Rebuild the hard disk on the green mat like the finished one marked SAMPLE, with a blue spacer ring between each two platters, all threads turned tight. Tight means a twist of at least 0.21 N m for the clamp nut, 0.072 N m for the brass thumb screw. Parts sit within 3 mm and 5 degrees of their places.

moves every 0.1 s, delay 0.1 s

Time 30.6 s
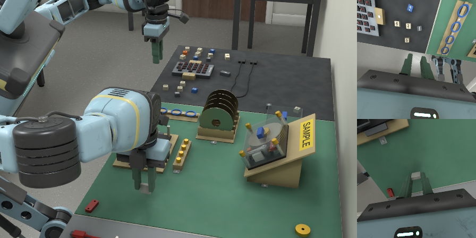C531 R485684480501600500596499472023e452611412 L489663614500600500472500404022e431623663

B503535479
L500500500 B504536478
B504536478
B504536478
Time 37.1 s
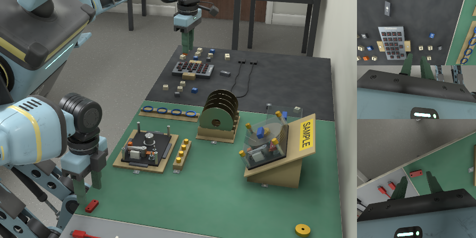C531 R454686472501600500540500592050e399623418 L511663632500600500456500410022e463623691

R500504500500499500500
hold
hold
R500505500
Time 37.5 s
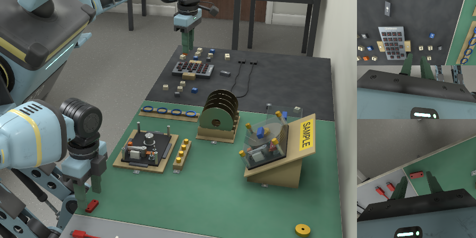C531 R454687472501600500539500592050e399623418 L511663632500600500456500410022e463623690

R501511499
R501513499
R500511500
hold
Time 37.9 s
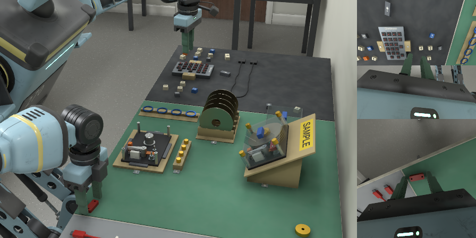C531 R454692471501600500539500592050e399625418 L511663632500600500456500410022e463623690

R500502500
hold
R500500500500500500460
R500500500500500500460
R500500500500500500460
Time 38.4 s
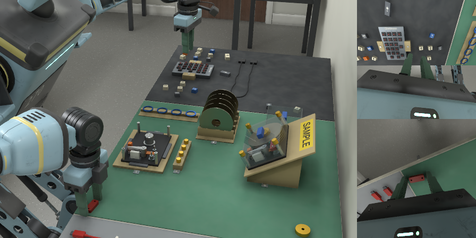C531 R454692471501600500539500592039e399625418 L511663632500600500456500410022e463623690

R500500500500500500490
R500500500500500500490
R500500500500500500490
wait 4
R501490502
R504479506
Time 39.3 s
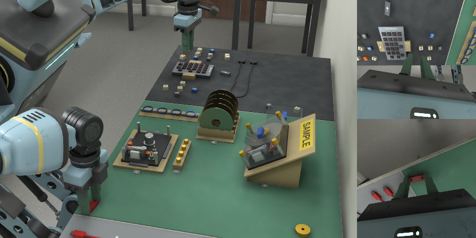C531 R454691472501600500539500592037e399625418 L511663632500600500456500410022e463623690

R514473518500498500500
R523472530500496500500e541477512
R529475538500496501500
R532479543500495500500
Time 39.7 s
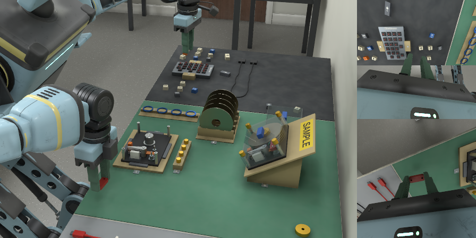C531 R463679483500600500535500594037e415616423 L511663632500600500456500410022e463623690

R533484545500494500500
R534488545501494500500e551485534
R534493545501495499500e546488536
R533498545500496499500e544494539
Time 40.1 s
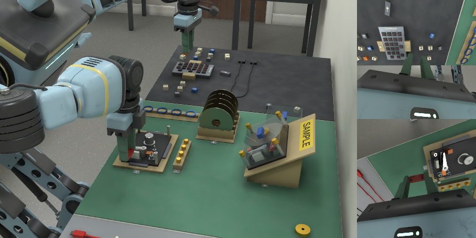C531 R477673504500600500527500596037e438610438 L511663632500600500456500410022e463622690

R528506538500497499500e536502534
R522512529501497499500e525505525
R513516516
R505516505
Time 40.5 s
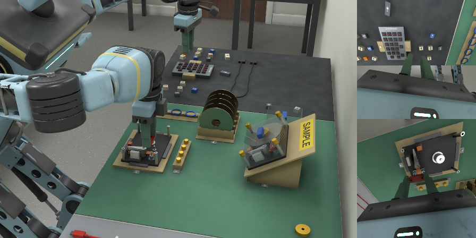C531 R487678517501600500523500597037e450611450 L511663632500600500456500410022e463623690

R501510500500500500500
hold
hold
hold
R500501500
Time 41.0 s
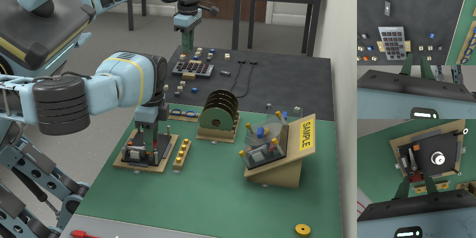C531 R487680517501600500523500597037e451613450 L511663632500600500456500410022e463623690

R500502500
R500504500
R499504500
R499504500
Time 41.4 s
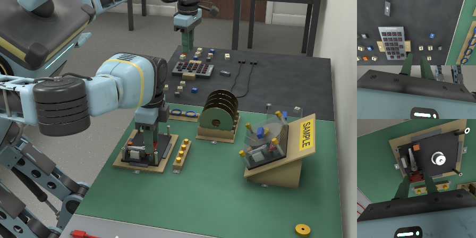C531 R487682517500600500523500597037e451613450 L511663632500600500456500410022e463623691

R500504500
R500505500
R500505500
R500505500
